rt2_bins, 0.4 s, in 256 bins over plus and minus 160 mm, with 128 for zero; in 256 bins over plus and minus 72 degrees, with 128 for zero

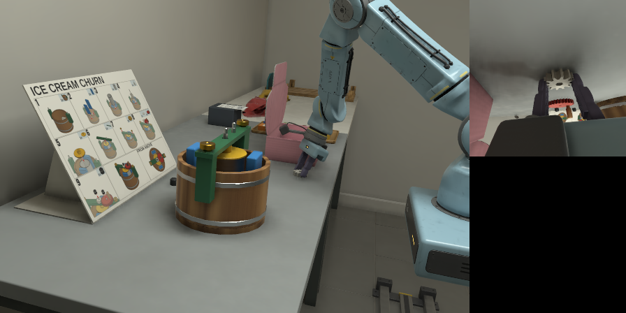R 475 -220 17, 32 19 -93, -52 86 -1, 33. Base. Camera 320 1040 407, 26 -92 -28, -95 -29 7

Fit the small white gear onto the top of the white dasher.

0 128 130 181 128 128 129 173 128 128 128
